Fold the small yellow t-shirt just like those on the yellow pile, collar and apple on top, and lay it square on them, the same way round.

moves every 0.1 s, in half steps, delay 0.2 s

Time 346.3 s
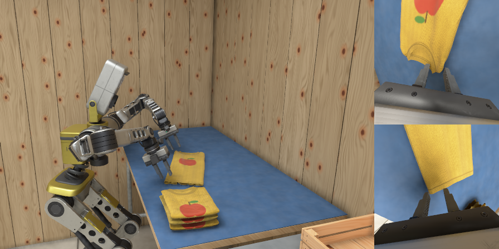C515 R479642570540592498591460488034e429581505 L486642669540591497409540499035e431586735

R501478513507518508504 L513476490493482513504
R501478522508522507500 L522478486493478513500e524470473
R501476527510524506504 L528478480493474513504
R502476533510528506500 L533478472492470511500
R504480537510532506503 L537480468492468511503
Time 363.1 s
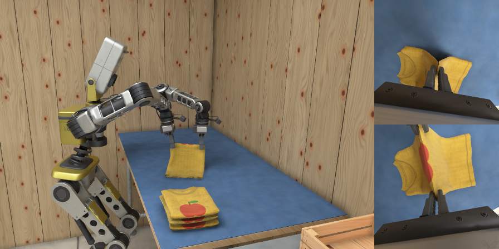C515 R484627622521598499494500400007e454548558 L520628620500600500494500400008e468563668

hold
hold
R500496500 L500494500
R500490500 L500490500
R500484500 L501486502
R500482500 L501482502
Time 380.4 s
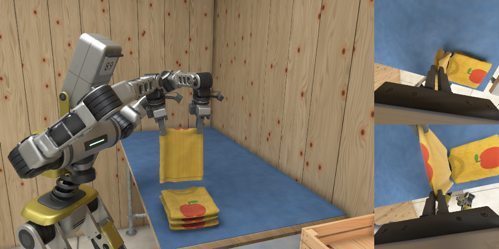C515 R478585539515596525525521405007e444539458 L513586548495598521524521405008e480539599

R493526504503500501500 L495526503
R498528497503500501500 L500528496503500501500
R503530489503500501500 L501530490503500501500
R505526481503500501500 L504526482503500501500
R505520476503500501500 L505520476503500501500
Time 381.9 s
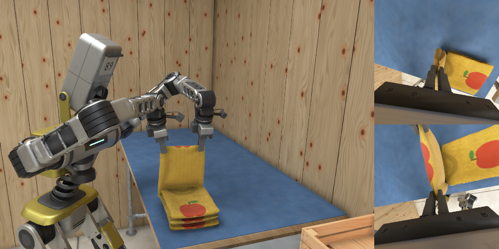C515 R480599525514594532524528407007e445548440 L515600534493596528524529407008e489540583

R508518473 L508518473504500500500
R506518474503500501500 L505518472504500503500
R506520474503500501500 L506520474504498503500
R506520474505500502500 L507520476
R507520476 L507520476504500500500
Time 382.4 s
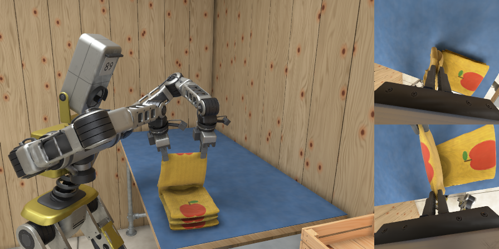C515 R482604518512593535524532408007e445552432 L517604526492595531523532408008e491541573

R508520477503500501500 L505520476
R504520479503500501500 L504520479503500501500
R504518482504500500500 L506518483503500501500
R505516484 L506516485503500501500
R504512486503500501500 L502514487503500501500
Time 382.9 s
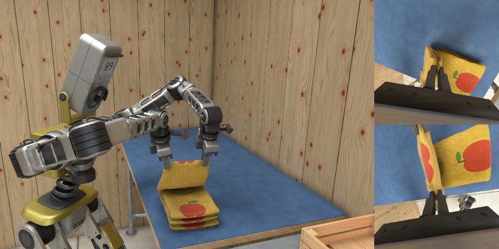C515 R484609511511592539523535409007e443557426 L519610520491593534523536409008e494544565

R502508492 L502510492
R500506496 L502506495
R501504497
hold
hold
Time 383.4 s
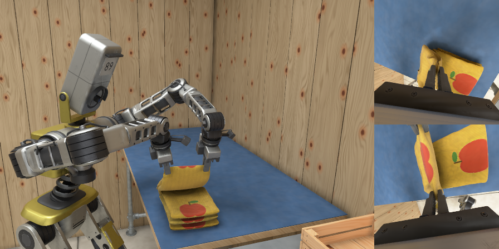C515 R484612509511591540523537410007e443559424 L519613518491593536523537410008e495545562

L500500500
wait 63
R501502497 L501502497503500501500
R502504495503500501500 L502504495
R502508492 L501508490
R503510489 L503510489
R503512485503500501500 L504512486503500501500
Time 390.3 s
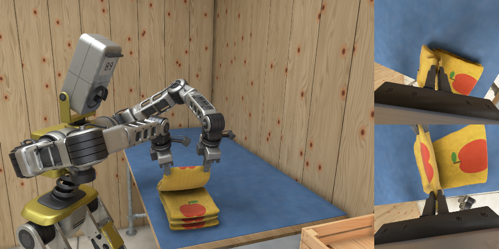C515 R485613508511591541523538410007e442560423 L519613517491592537523538410008e495546560

R504514482 L504514482
R506516478503500501500 L506516478504500500500
R508518477503500501500 L508518477504500500500
R507520476505500502500 L507520476505500502500
R506522474505500502500 L506522474
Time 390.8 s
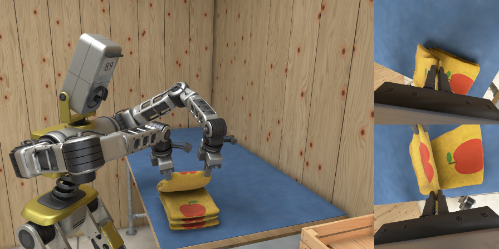C515 R486616503510590543523540411007e441564419 L521617512490591539523540411008e496549553

R506522474504500500500 L506522474503500501500
R508522473504500500500 L506522474504500500500
R508522473505500502500 L506522474505500502500
R508522473505500502500 L506522474505500502500
R507522476505500502500 L507524476505500502500
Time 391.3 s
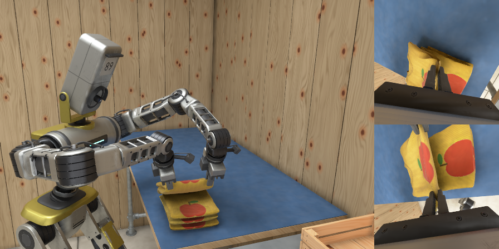C515 R488622496510588547522544413007e438570413 L522623506489590543522544413008e496555543

R505524476 L507524476505500502500
R507524476505500502500 L507524476504500500500
R507522476505500502500 L507522476504500500500
R507520476505500502500 L507520476505500502500
R507520476 L507520476505500502500
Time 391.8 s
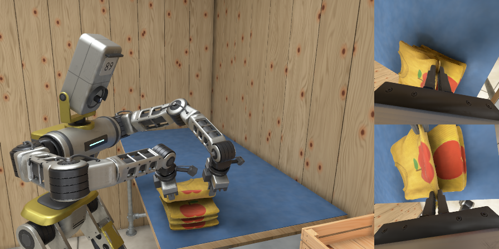C515 R489628490508585551522549415007e435576409 L524629499488587547522549415008e495564532

R506518478503500501500 L506518478
R505516481503500501500 L505516481503500501500
R503512485503500501500 L505512484503500501500
R502510487503500501500 L504512486
R503506489 L502508492502500499500
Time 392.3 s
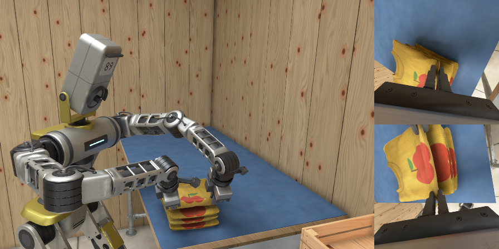C515 R491633484508584554521551417007e433581407 L526633493487585550521552417008e492573522

R502506492 L502506495
hold
R501504497500500500500 L501504497
hold
L501502497
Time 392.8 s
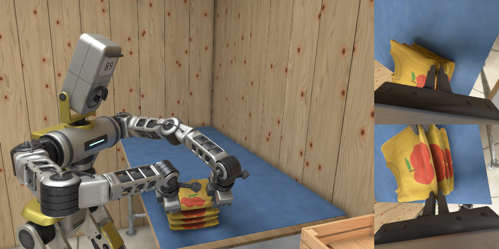C515 R491634482508583555521552418008e432582406 L526635492487585551521553418009e490576520

hold
hold
R501500497 L501502497
R503500496 L503500496497500499500
R503498494496500500500 L503500494496500500500
R503498494495500498500 L503498494495500498500
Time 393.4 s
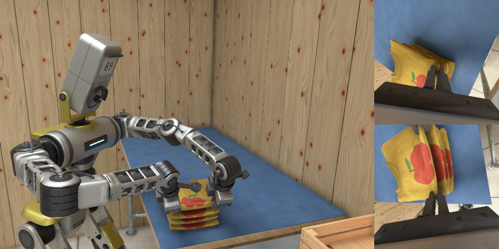C515 R491634482508583555521553418007e432582406 L526635491487585551521553418008e490576519

R502498495 L503498494
R503498496497500499500 L504498495497500499500
hold
hold
hold
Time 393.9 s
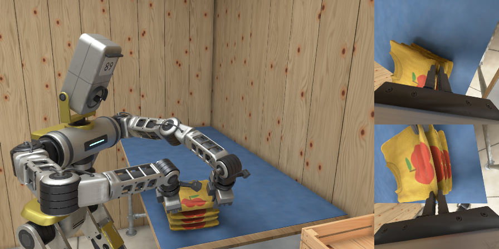C515 R492633481508585553521550416007e432581406 L527634490488586549521551416008e490576519

hold
R500500500500500500515 L500500500500500500514
hold
hold
hold
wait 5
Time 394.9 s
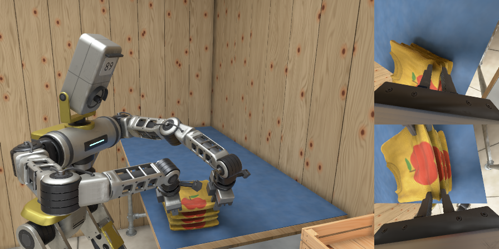C515 R492633481508585553521550416022e432580406 L527634490488586549521551416022e490576519

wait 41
R500498500500500500514 L500500500498500501514
R499494498497500499500 L501494497497500499500
R501488497496500497507 L501488497496500497500
R502488495495500498500 L500488496495500498500
R502490495495500498503 L501490493495500498505
R502488492493500499500e502480503 L501488490493500499500
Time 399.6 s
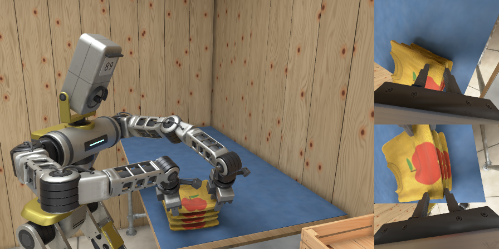C515 R492632480509586550522548415037e432579406 L527632489488588547522548415036e491573521

R500484488490500499505e499472503 L502482487490500499505
R502478487489500497500 L503478489487500498500
R501474490486500496505 L501474490486500496505
R501466497484500495500 L502468495484500495500e515462542
R499462503481500495505 L501462502481500495505
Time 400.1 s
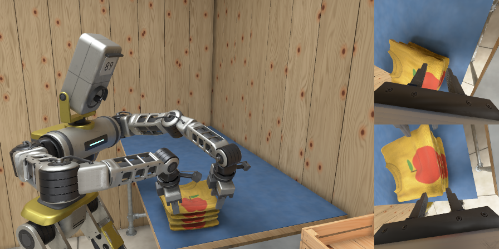C515 R493627477511590542523539411050e432572407 L527627486490592538522539411051e492568524

R498458505478500494500 L499456507478500494500
R498454508476500495506 L498452508478500494505
R498452513479500496500 L496452509479500496500
R496452514484500495504 L495454512482500496505
R496454514486500496500 L494456515485498497500
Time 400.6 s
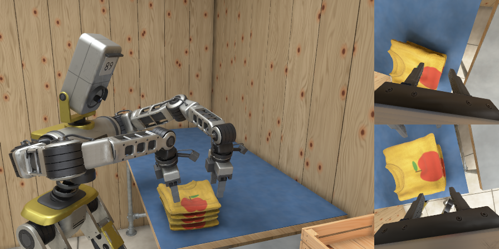C515 R492615479515596524524520405061e434560413 L527616488495598520524521405061e495555540

R495456516487500498505 L496456518487500498505
R496458521489500497500 L496458521489500497500
R495460524489500497504 L495460524489500497504
R493462524490500499500 L493462524492500498500
R493466524493500499503 L495464524493500499500
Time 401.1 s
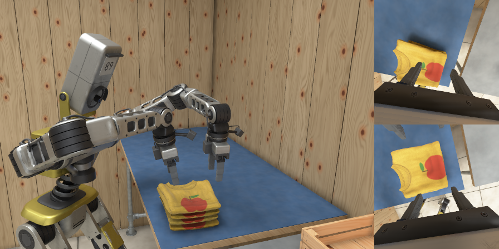C515 R491605483518597514525509404074e436553419 L526605492498600509525510404075e495549551

R495470524495500498500 L494470522
R494476522 L494476522497500499504
R495480519 L495480519
R495484516500500500500 L495484516
R497488511 L497488511500500500500
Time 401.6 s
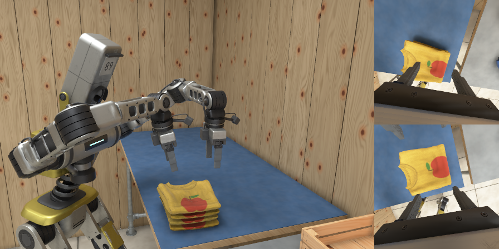C515 R489596490519598509525504403077e437546426 L524597499499600504525504403079e494544562

R498492508499500498503 L498492508
R500494504 L500494504
R499498503
R500500500 L500500500
hold
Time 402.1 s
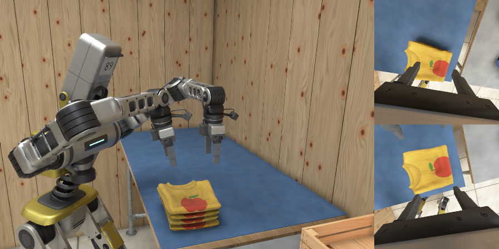C515 R489594492520598508525503403080e437544428 L524594501499600504525504403079e493543564

hold
hold
hold
hold
hold
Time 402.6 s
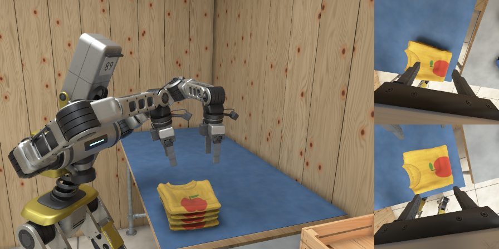C515 R489594492520598508525503403080e437544428 L524595501499600504525504403079e493543564

hold
hold
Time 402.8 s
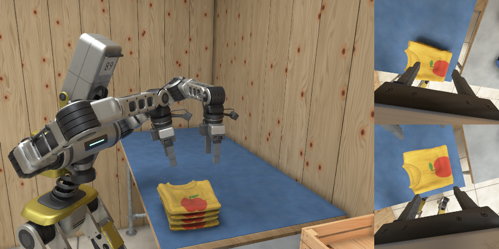C515 R489594492520598508525503403080e437544428 L524595501499600504525504403079e493543564

hold
hold
hold
hold
hold
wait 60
done
